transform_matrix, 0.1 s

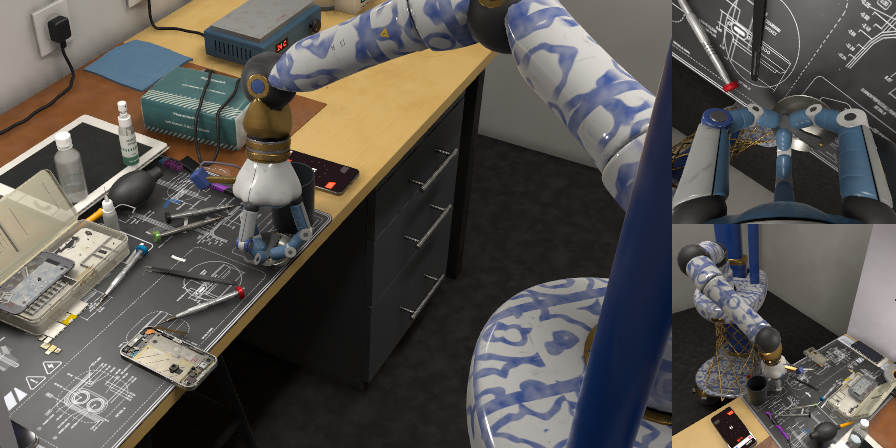R 476 338 12, -26 12 -96, 69 -67 -27, 11, tips 0 -13 132, 12 8 132, -11 6 132. Camera -464 493 822, 76 -21 -62, -26 -97 0
matrix: 0.672 0.694 -0.259 0.476 0.735 -0.668 0.117 0.338 -0.091 -0.269 -0.959 0.012; gripper: 0.011; thumb: 0.000 -0.013 0.132; index: 0.012 0.008 0.132; middle: -0.011 0.006 0.132

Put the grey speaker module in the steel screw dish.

matrix: 0.671 0.694 -0.260 0.476 0.735 -0.668 0.117 0.338 -0.093 -0.270 -0.958 0.011; thumb: 0.000 -0.013 0.131; index: 0.013 0.008 0.132; middle: -0.011 0.006 0.131
